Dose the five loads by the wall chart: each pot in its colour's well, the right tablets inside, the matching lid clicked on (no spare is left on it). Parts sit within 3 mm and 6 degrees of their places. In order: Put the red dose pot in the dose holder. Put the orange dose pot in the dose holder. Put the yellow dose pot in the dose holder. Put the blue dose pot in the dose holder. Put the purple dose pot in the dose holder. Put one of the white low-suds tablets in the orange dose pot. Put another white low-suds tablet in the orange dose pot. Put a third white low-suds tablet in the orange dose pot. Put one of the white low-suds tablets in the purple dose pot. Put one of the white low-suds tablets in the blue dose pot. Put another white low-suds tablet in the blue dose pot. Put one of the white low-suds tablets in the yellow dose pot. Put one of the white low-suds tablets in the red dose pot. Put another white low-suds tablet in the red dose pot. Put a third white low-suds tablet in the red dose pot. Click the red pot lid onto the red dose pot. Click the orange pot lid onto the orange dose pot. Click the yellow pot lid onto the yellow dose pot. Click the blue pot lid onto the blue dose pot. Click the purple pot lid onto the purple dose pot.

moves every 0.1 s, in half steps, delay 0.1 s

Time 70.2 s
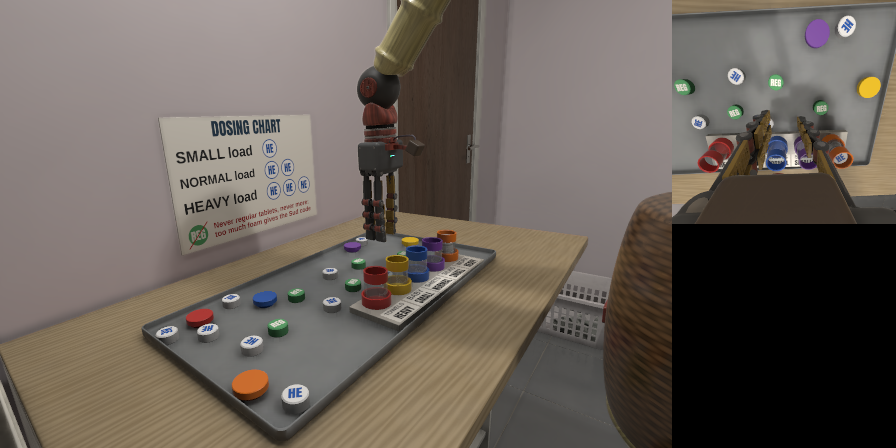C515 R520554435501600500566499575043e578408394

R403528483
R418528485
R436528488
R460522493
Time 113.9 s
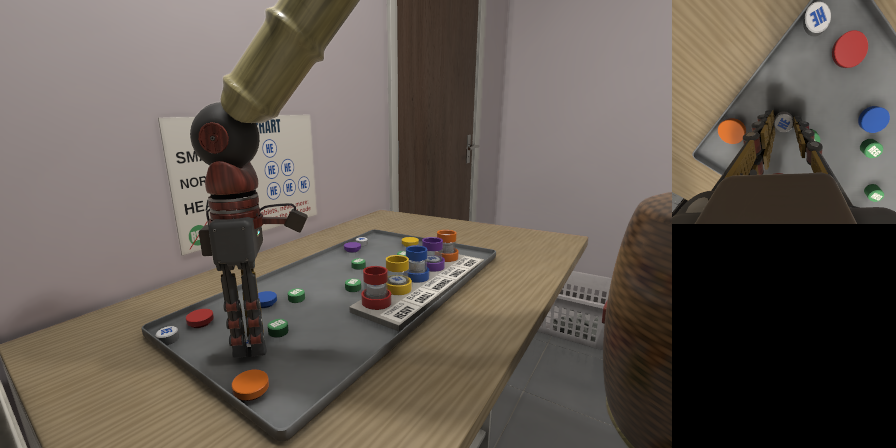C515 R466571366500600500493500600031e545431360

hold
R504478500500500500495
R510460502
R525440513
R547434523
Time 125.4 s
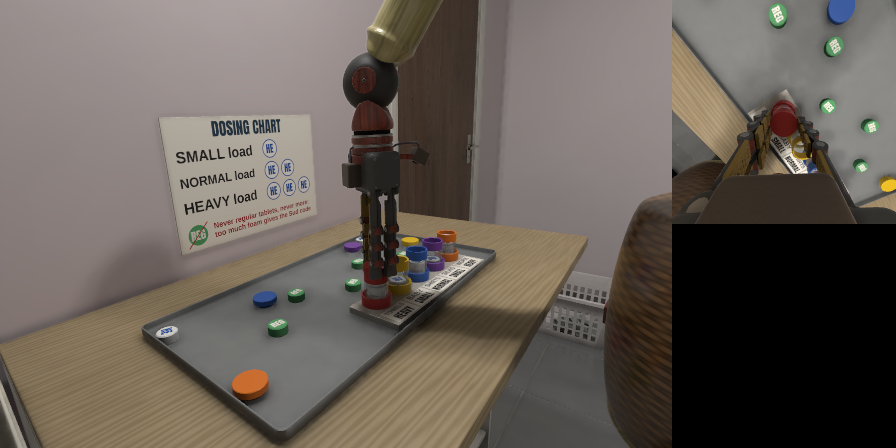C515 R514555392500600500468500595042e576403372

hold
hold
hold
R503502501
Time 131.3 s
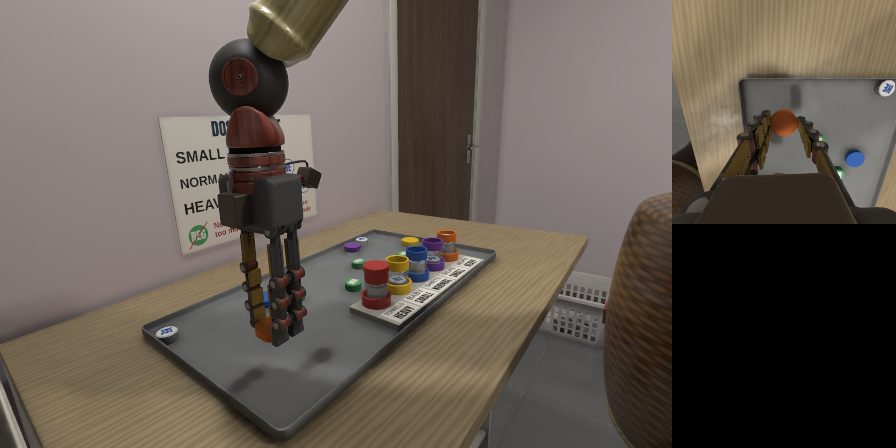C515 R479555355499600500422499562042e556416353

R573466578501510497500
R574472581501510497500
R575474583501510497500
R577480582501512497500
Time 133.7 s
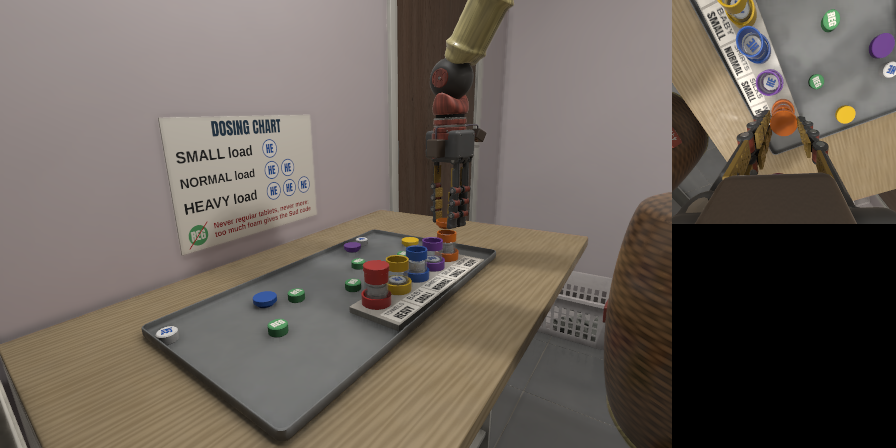C515 R558550442500600500452500588042e601398394

hold
hold
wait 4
R503504497
R503512497
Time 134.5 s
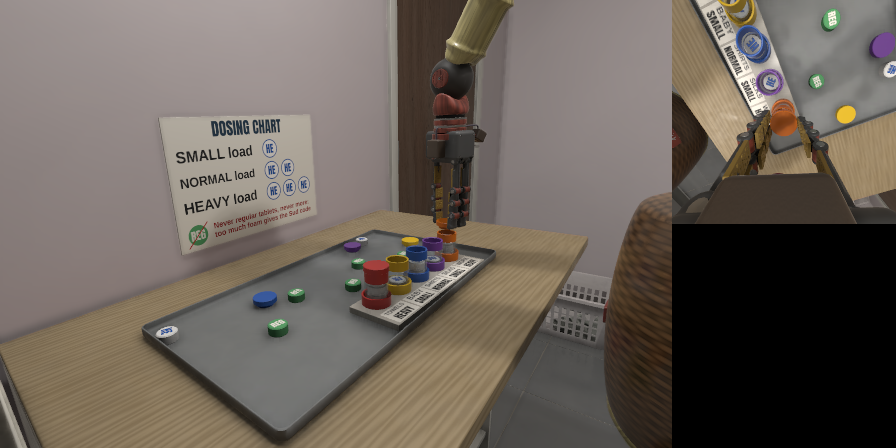C515 R558550442500600500452500588042e601398394

R503516497
R502514499
R504512498
R504510498
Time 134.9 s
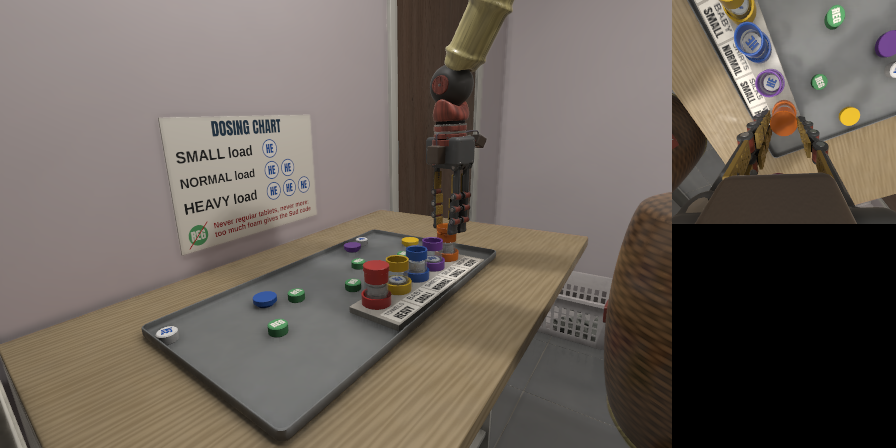C515 R558554441500600500452500588042e599399396

R506512498
R506518498
R505518496
R505520496
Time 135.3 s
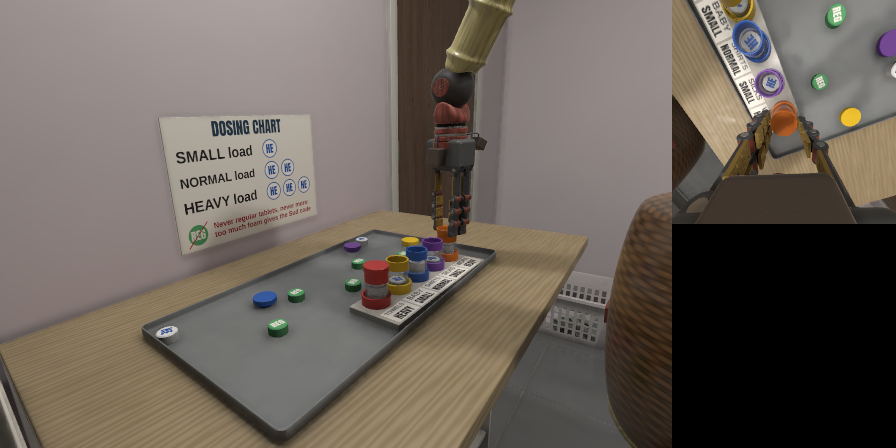C515 R558554441499600500452499588042e599400396

hold
hold
R505506496
R504496498
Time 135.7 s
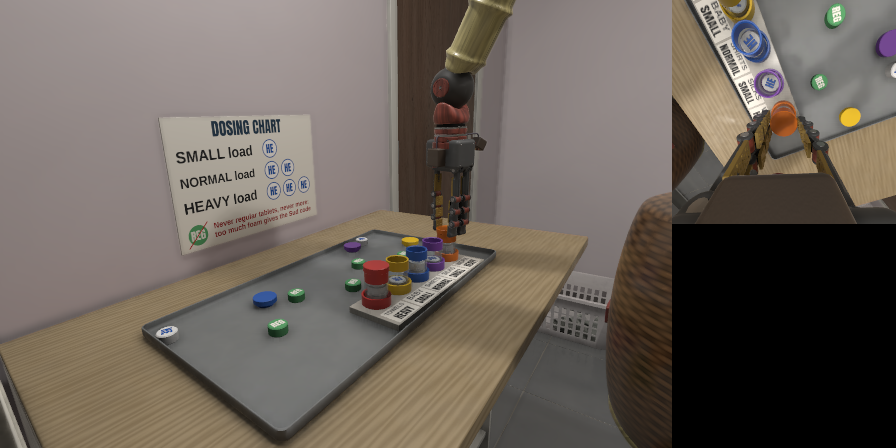C515 R558555441499600501452499588042e598400396

R504490498
R504486498
R504486498500500500500
R504490498
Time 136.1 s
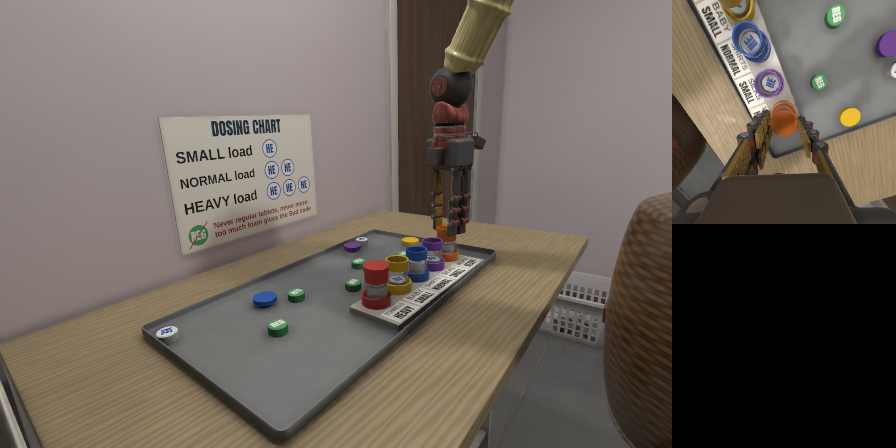C515 R558554442500600500452500588042e599399396

hold
hold
R502502499
R502504499500500500514
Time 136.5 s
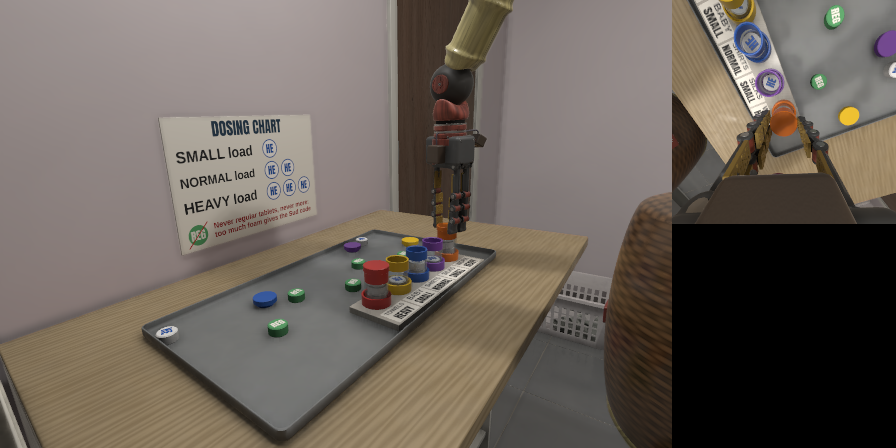C515 R558553441500600500452500588042e600399395

R504504498
R504500498
hold
hold
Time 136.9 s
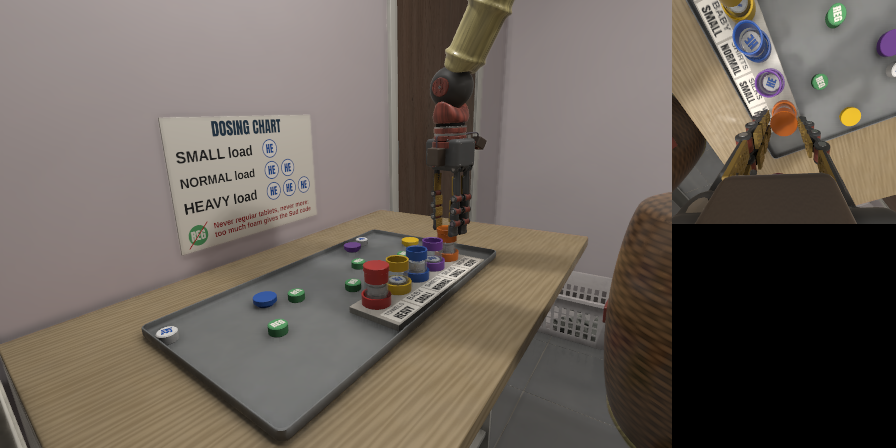C515 R558554441500600501452499588048e599400396

hold
Re487500516
hold
hold
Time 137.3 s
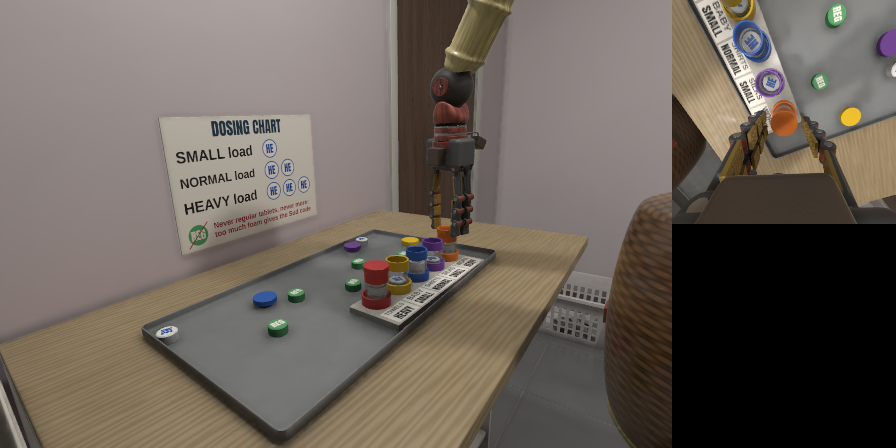C515 R558554441500600501452499588056e599399396

hold
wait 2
R502498499
R501488502
R499472507
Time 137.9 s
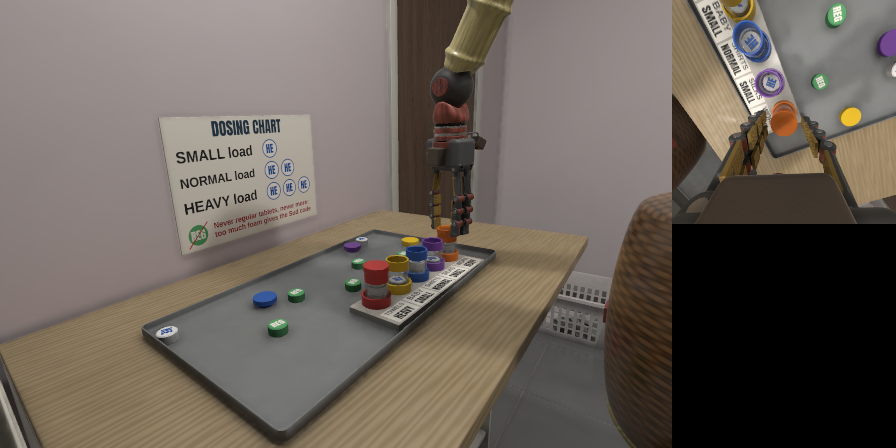C515 R558554441500600500452500588056e599399396

R492464527
R481470556
R470488582
R462506599
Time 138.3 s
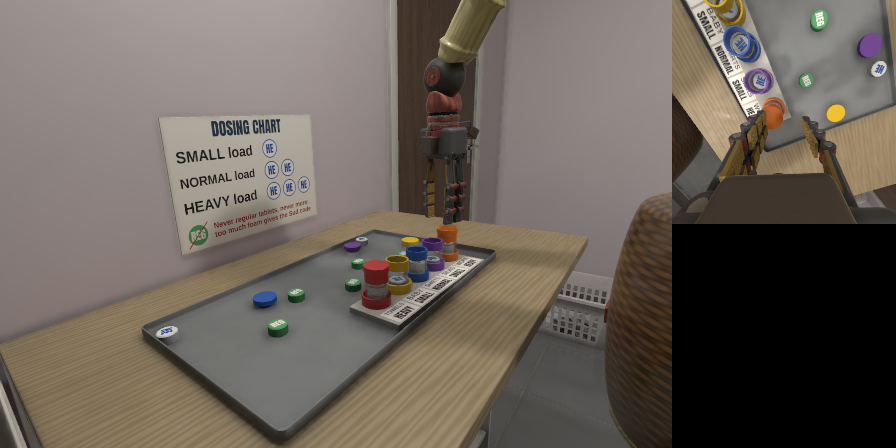C515 R555548449500600500452500588056e599398397

R463522601
R465536596
R473546579
R481554556
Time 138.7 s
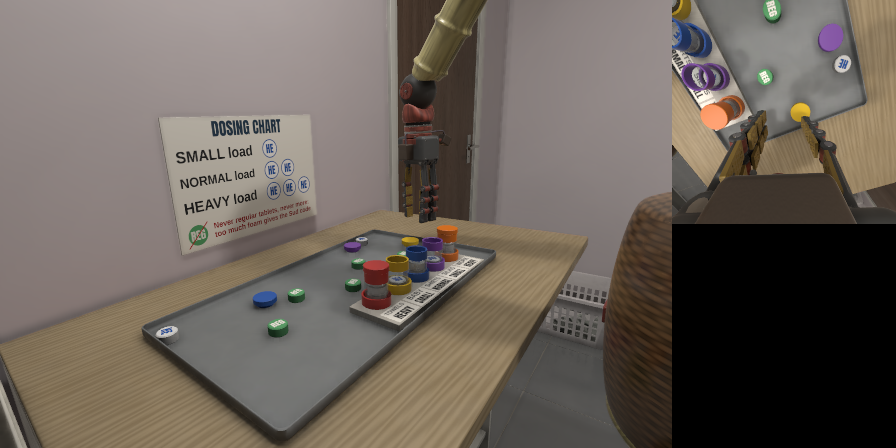C515 R547554470500600499452501588056e593408410

R488548533
R496536515
R500518504
R504506498
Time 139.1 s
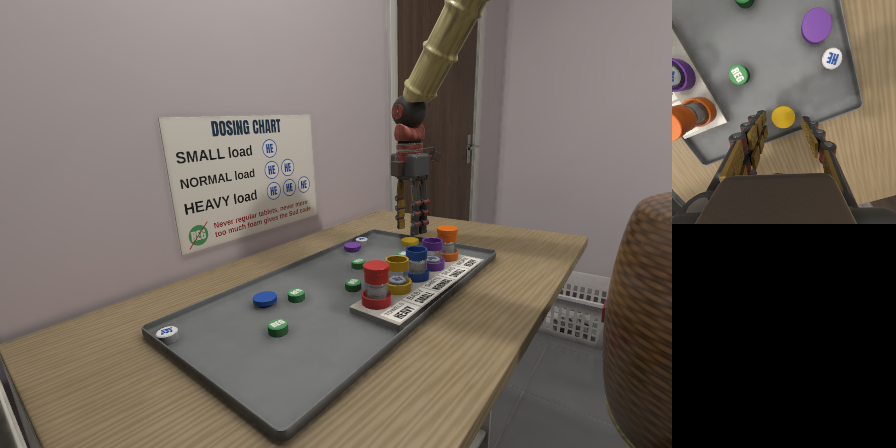C515 R545564477500600500452500588056e588418418

hold
hold
hold
R501510497
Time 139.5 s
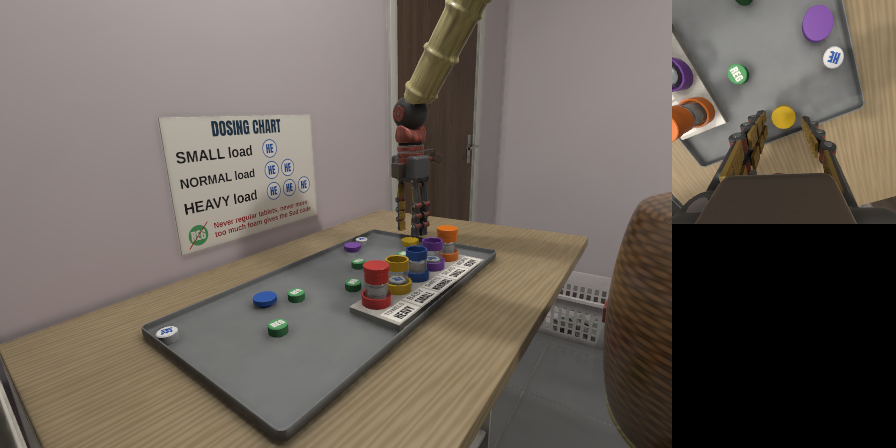C515 R545564476500600500452500588056e588418419

R501520497
R503526497
R502520499500500500479
R504514498
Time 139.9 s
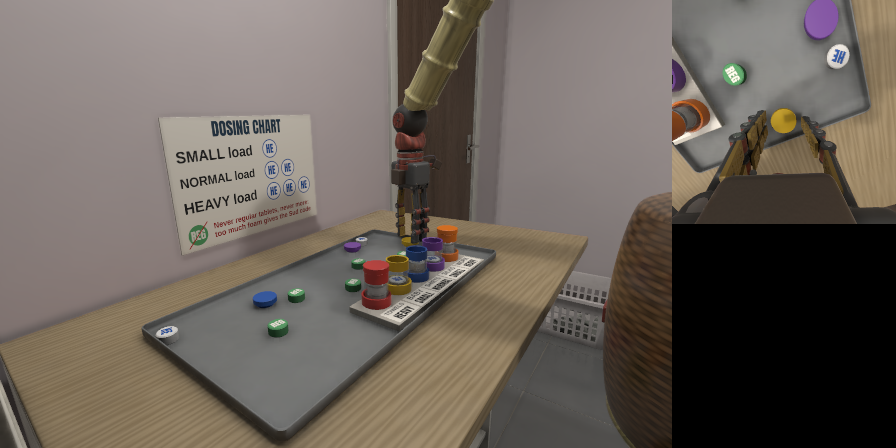C515 R545569476500600500452500588056e587421420

R502506499
hold
hold
hold
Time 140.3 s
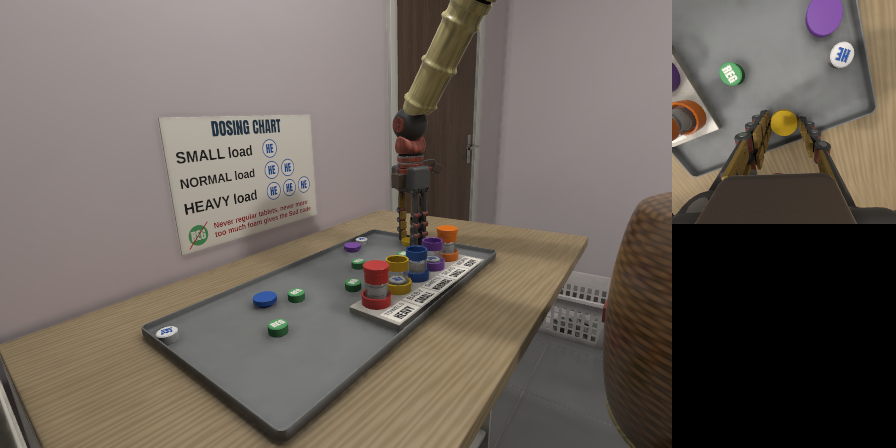C515 R545571476500600500452500588043e587422421

hold
hold
hold
R502478495500500500490
R499458487500502500500
